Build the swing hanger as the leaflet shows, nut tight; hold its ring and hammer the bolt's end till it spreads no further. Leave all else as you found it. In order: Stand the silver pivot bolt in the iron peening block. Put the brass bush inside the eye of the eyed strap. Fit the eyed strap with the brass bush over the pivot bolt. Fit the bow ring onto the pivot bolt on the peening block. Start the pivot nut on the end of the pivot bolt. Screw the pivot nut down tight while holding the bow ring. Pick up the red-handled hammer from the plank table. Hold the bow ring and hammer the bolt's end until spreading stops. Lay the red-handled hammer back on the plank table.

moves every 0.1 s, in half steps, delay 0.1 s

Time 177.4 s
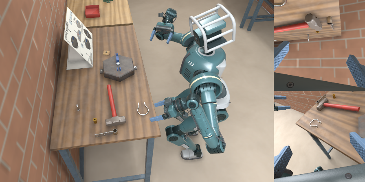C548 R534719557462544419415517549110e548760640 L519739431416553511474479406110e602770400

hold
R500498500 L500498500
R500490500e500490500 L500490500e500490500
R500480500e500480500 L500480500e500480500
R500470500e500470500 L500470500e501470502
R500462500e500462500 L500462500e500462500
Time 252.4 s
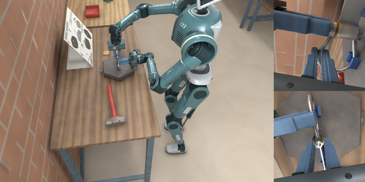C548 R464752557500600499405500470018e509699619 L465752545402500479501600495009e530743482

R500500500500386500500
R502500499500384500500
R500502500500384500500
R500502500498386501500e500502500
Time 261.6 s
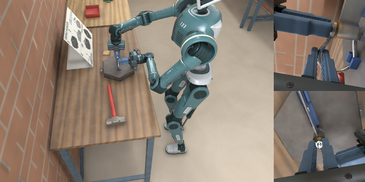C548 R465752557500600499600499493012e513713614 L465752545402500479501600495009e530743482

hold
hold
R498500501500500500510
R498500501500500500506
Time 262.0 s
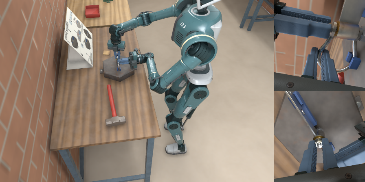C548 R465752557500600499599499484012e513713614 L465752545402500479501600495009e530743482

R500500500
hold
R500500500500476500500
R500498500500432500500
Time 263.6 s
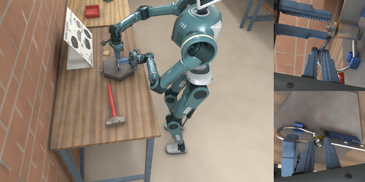C548 R465752557500600500435501576018e510703618 L465752545402500479501600495009e530743482

R500500500500390500500
R500500500500390500500
R500500500498392501500
R500502500500392500500
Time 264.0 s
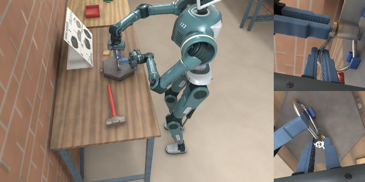C548 R465752557500600499401500513018e509700619 L465752545402500479501600495009e530743482

R500504500500390500500
R500504500500388500500
R500502500498414501500
R500502500500460500500
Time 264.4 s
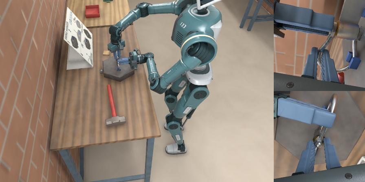C548 R465752557500600500429500430018e509698619 L465752545402500479501600495009e530743482

R500502500500490500482
hold
hold
hold
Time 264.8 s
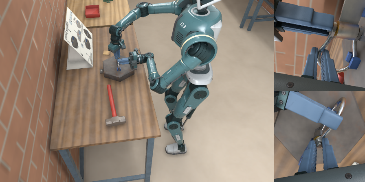C548 R464753558500600499436499423012e509697619 L465752545402500479501600495009e530743482

R502502499500522500500
R502502499500560500500
R502502499499586498500e502516496
R499502498499596498500
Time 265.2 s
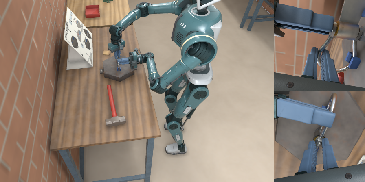C548 R465753558500600499417500444012e509698619 L465752545402500479501600495009e530743482

R499502498502596499500
R499502498502596499500
R499502498500576500500
R499502498498538501500
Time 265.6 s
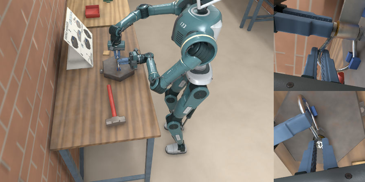C548 R465753558501600500400501510013e509700618 L465752545402500480501600496009e530743482

hold
R500502500500504500500
hold
hold
R500502500500502500510 L502498499500500500517
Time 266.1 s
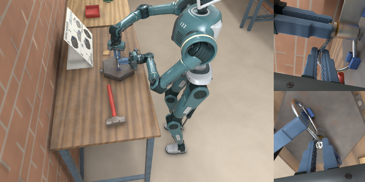C548 R465753558501600499402501519013e509701619 L465752545402500479501600495009e530743482

R499502498500502500506
hold
R498500501 L500502500
hold
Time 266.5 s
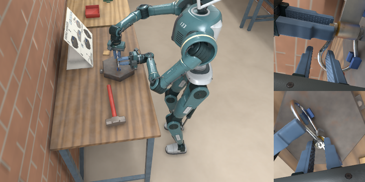C548 R465753557501600499402501519019e509701618 L466752545402500480501600495026e530743482

hold
R500484500
R500460500
R502448503501506502540 L512500500
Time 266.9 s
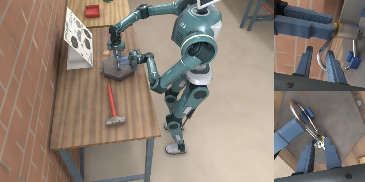C548 R465752557501600499402501520019e509700618 L466752545402500479501600495026e530743482

R505454508502514503540 L533498503
R508466514503528508540 L541484486
R510476515505544511536 L535460454
R511484517506552513500 L521448421e514502421
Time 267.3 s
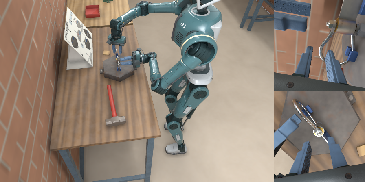C548 R466742559497600501405497531037e509696621 L471750544402500480501600495026e532744481

R512488519504556514500 L511448397e520496400
R513490520501556516500 L505460384e519480387
R514492522501556516500 L497474377e519466380
R514492522499556517500 L490486374e527456380
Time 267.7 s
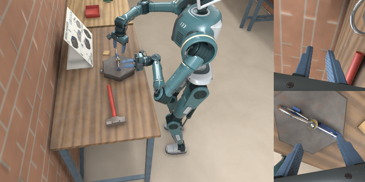C548 R468739563487599506426487566064e511696626 L475740523402501480502600495026e535742459

R513492520498556520500 L488488375e534446385
R512494523498556520500e508496521 L488486375e540434390
R514498522496554519500e508488521 L490488379e545426399
R513500520494554520500e510496520 L492490397e542432420
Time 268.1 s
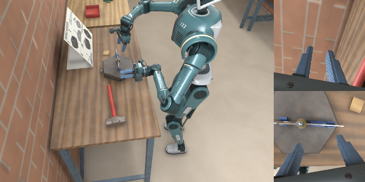C548 R471737569477597513463479591064e513697630 L473737495402500480501600495026e543730433

R513502520492554521500e511508517 L495492423
R513506520490554522500e511514514 L496496453
R513508520489552524500e510494520 L498498482
R514510522489552524500e510496520
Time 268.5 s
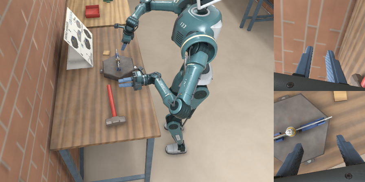C548 R474738573468593518505483598064e515697634 L472735478402500480501600496026e550718420

R513508520489550524500e510506515
R511510517489542521500e506498510
R507508512491530515500e505490511
R504504507494518509500
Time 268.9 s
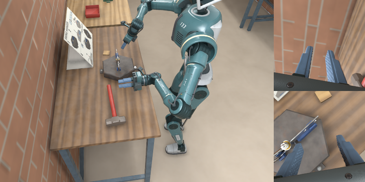C548 R476740577460589523539494592064e517697638 L472735477402500480501600496026e551717420

L500502500
hold
R500500500500500500500
hold
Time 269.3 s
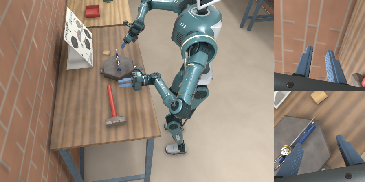C548 R477741578457587524550500587064e517696639 L472735477402500479501600495026e551718420

hold
B501501503
B502505511
B505509522
B507514534
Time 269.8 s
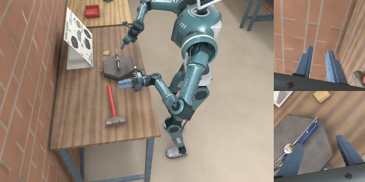C548 R476741575457587523548501588064e516696637 L473735474403500477501600495026e552718419

B509518545
B511522554
B512525562
B513528568
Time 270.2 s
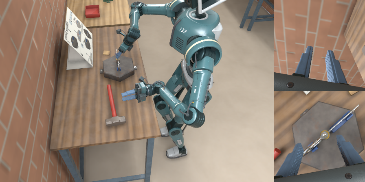C548 R467741549454587516534500594064e499696618 L479735448407500463502600496026e564718407

B514530573
B515531575
B514531576
B514531576
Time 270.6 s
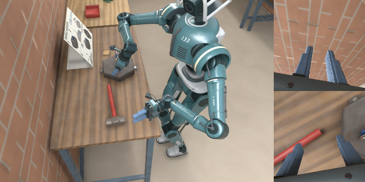C548 R462741507451587506512500599064e479696583 L496735412418500443503600496026e588718391

B514529572
B513527568
B512525561
B510522553
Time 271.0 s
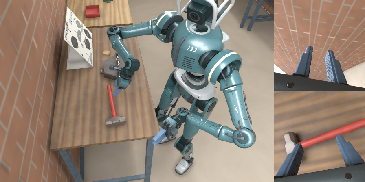C548 R467741467451587495490500600064e466696543 L521735381432500427504600497026e616717381

B509518544
B507513533
B504508522
B502504511
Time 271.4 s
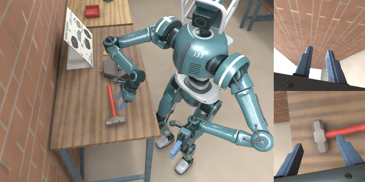C548 R473741444452587489478500598064e462696518 L538735366442500419504600497026e633717377

hold
hold
hold
hold
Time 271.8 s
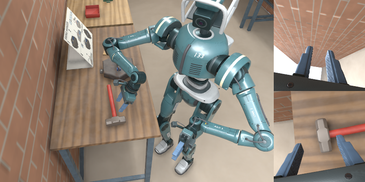C548 R474741443452587489477500597064e462696514 L539735365442500418504600497026e636718377

hold
R494528501496500517500e503504493
R489556502493502535500e502504485
R488576503489502547500e509502461
R488584503488502552500e515502441
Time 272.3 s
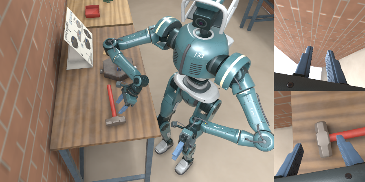C548 R472747443442580487478500598064e463697513 L539735365443500418504600497026e636718377

R490570504490500544500e520510441
R493548504492500533500e518512453
R495526503496500517500e511504472
R498508501e504500491
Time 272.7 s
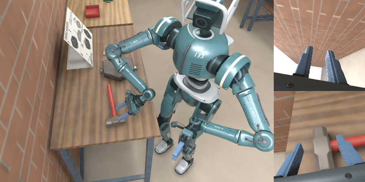C548 R470762444418555482479501598064e467699501 L539735365443500418504600497026e636717377

hold
hold
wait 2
R501500502
hold
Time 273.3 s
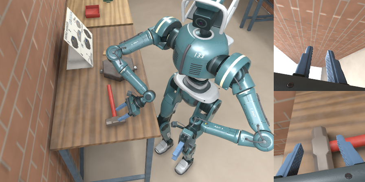C548 R470763444417553482479501598064e467699500 L539735365443500418504600497026e636718377

R499500503
hold
hold
hold
